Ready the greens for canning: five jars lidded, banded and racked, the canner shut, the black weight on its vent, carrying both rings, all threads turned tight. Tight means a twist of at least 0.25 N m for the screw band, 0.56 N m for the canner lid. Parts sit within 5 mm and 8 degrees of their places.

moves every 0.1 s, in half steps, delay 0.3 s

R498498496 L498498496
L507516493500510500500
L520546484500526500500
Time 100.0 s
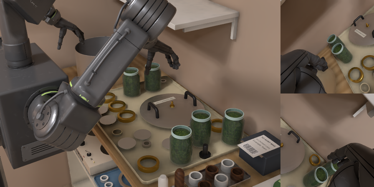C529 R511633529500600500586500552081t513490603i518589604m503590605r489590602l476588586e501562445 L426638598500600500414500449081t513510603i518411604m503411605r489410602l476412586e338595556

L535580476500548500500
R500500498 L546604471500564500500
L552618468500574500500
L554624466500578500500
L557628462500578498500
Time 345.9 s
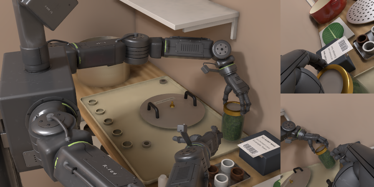C529 R532654465467534588594501535081t512480598i517598599m503599600r489599597l476596579e500618352 L573672531498600498437500577068t513501605i519421606m505421606r491464547l482465542e484622558

L357486465498456500500e399452573
L370474444498452500500e422450547
L397454419498452500500
L421438398498452500500
L445424385500454500500
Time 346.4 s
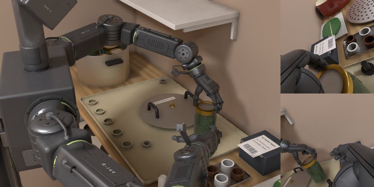C529 R532654466467534588594500535081t512480598i517598599m503599600r489599597l476596579e500618352 L546672529499600499418500558068t513501605i519421606m505421606r491464547l482465542e461613578

R496502500500502500500 L458418380500456500500
R485512508506510501500 L456416382502456500500e563442447
R470522519510518501500e514522514 L445418385500456500500e564434437
R443524525514528502500e520524520 L437420390500456498500e562418423
R424520529512534501500 L434426393500458498500e553392408
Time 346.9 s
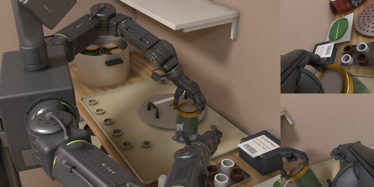C529 R532654466468534588594500534081t512480598i517598599m503599600r489599597l476596579e501618352 L532660509499600499404499529068t513501605i519421605m505421606r491464547l482465542e465603574

R426516550510528501500 L443436407502464500500e538380398
R439518569504518502500 L455448422502472500500e522384400
R460520582 L472466450500482500500e507418428
R476520580 L487480476500490500500
R485514557
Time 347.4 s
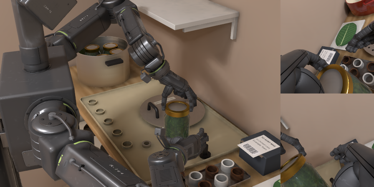C529 R521658473484526595599499516081t512480598i517598599m503599600r489599597l476596579e508624360 L520646487500600500400500501068t513501605i519421605m505421606r491464547l482465542e475583557

R492506533
Lt500462496i499521500
R496498502
hold
hold
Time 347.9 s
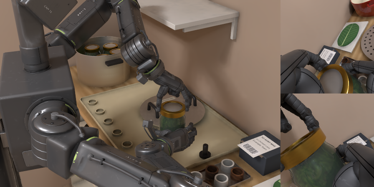C529 R518662485486526595599500514081t512480598i517598599m503599600r489599597l476596579e516627372 L518643483500600500400500494068t513501605i519421605m505421606r491464547l482465542e475577552

hold
hold
R498498502 L498496500
R496498502 Lt503462495i497521499
hold
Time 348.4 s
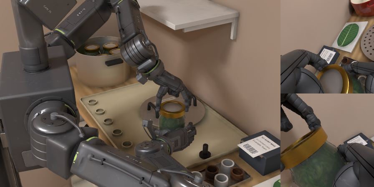C529 R518661485486526595599500514081t512480598i517598599m503599600r489599597l476596579e516627372 L518643482500600500400500494068t511501604i521422606m506421606r491464547l482465542e475577552

hold
hold
Rt500502501i500498502m500497502r500496502l500497503
Rt500504502i500496503m500495503r500494503l500495504 L496494500
Ri500495503
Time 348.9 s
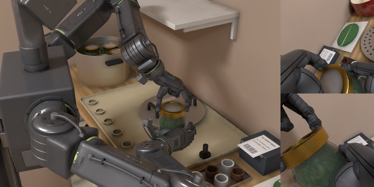C529 R518661485486526595599500514081t512480598i517598599m503599600r489599597l476596579e516627373 L518643482500600500400500494068t512501604i520421606m506421606r491464547l482465542e475577552

Ri500493504m500495503r500496503l500496503 Lt504462496
Rt500502501i500493503m500496503r500496502l500494504
Rt500502501m500495502r500496502
Rt500498499i501500500m500495501r500495501l501495503
Ri500502499m500494500r500496501
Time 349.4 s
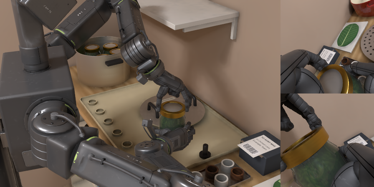C529 R518661485486526595599500514081t512484600i517592603m503593604r489593601l476591584e516627373 L518643482500600500400500494068t513501604i520422606m506421606r491464547l482465542e475577552

Rm500495500r500494500
Rm500494500r500495500l500497502
Rm500494501r500495500l500496502
Rm500494500r500495500
Rm500495500r500495500l500497501
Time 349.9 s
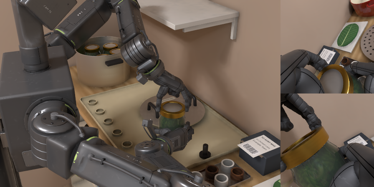C529 R518661485486526595599500514081t512483600i517591603m504585605r489585602l477585587e516627372 L518643482500600500400500494068t514502604i520422606m506421606r491464547l482465542e475577552

Rm500495500r500495500l500497501
Rt501508503i500497501m500499500r500501500l500501500 Lt501461496
Rt501520505i500491503m500497500r500501500
Rt501529505i500485503m500493499
Rt500524503i500486503m500490500r500497500
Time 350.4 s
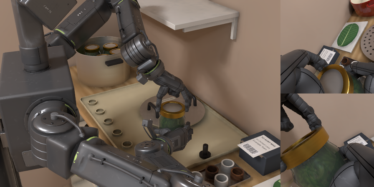C529 R518661485486526595599500514081t512482599i517591603m504579605r489579602l477579590e516627372 L518643482500600500400500494068t514502604i520422606m505421606r491464547l482465542e475577552

R498498502500496500500t500522502i500484503m500484498r500495501l500498501 L498494500500504500500
R498498502500482500500t499522503i500487503m500483498r500494501l500496502 L496496500500524500500
R498498502502466498500m500484498 L496496500500548500500
R498498502502448498500r500497500 L496496500498572500500
R498496504500436498500t500526503m500487499l500499500 L496496500498588498500e471540561
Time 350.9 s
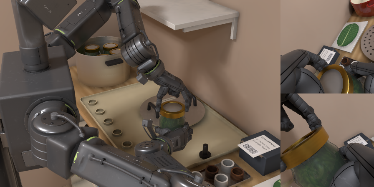C529 R518661485485526595599500515073t513495603i517583605m503578605r489579602l477581589e516627372 L518643482500600500400500495068t513502604i520422606m505421606r491464547l482465542e475578552

R496498504498430500500 L498496502498594498500
R498502500494432499500e457610485 L498496502498594498500
R500506496494432499500e463620506 L498498500498596500500i499518500m500517498
R503504492496432498500 L498498498498598498500
R500500496500428498500 L498496498498602498500
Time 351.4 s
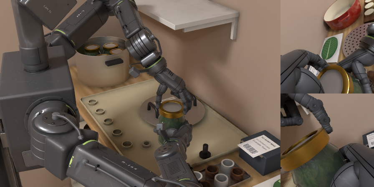C529 R516661486450524583586499552076t511491603i516583606m503577606r489579602l476579590e510635366 L518643482499600501411499546068t513503604i519423606m505423606r491464547l482465542e470585563

R500496500502424500500 L498494500498604498500
R498496502502424500500 L496494502498604500500t501462495i498521499m501519497
R498496502502424500500t498526503i500488502r500497500l500499500 L496494502498604500500
R496496502500430500500 L494494499498598500500e543552473
R496494502500438500500 L494494499500586500500
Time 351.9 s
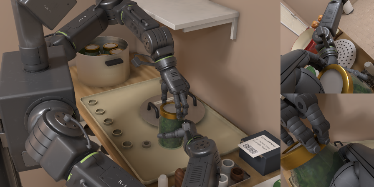C529 R516662484417527549551500586076t513491603i517583606m504577606r489578602l477578591e511649376 L518643482500600501461499592068t514501605i520421606m505421606r491464547l482465542e473597567

R494496501500456500500 L494494499500562500500
R496496500500474500500 Lt499463495m500521497
hold
L496494500504504498500
hold
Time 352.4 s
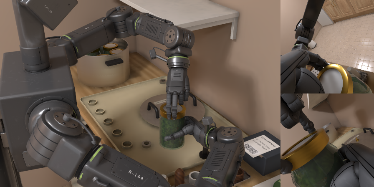C529 R516662483404526511511499599076t512491603i518582606m504577606r489578602l477578590e517650392 L518644482500600499518501598068t514500605i520421605m505420606r491464547l482465542e479606563

R496498500
Rt499515502i500494501m500492499r500498500
Rt500502501i500499500m500499500r500499500l500499500
Rt500499500i500501500m500501500r500501500l500501500
Rt500498500i500501500m500501500r500501500l500501499
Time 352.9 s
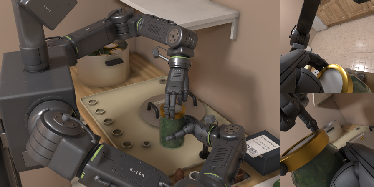C529 R516661483404526508508499600076t512491603i517582606m504577606r489578602l477579590e517650393 L518644482500600499522501598067t513500605i520421605m505420606r491464547l482465542e480606562

Rt500499500i500501500m500502500r500502500l500502499
Rt500499500i500501500m500502500r500503500l500503499
Rt501498499i500506497m500511499r500508500l499509496
Rt502494496i500513493m500516496r500515497l499515490
Ri500513492l499511493
Rt501498498i500508495l500506496
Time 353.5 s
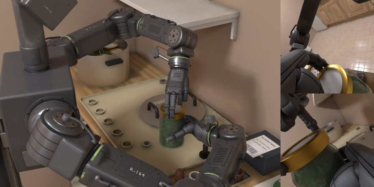C529 R516661483404526508508499600081t511485602i518588604m504581606r489582602l478581589e518650393 L518644482500600499522501598067t512500605i520421605m505420606r491464547l482465542e480606562

Rt501502501i500500501l499503498
Ri500495503l499503498
hold
Rl500501499
Rt499500500
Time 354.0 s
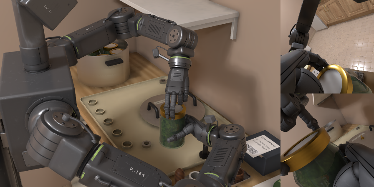C529 R516661483404526508508500600081t514482599i518599599m504596602r489596599l477592583e518650393 L518644483500600500522500598068t511501604i520421605m505420606r491464547l482465542e480605562

hold
R498498500 L496494500500498500500
R502498498500504498500 L496494500500494500500
R506498499500512498500e499494488 L496494500500482500500t503463496
R506498497500528500500 L498494500500462500500
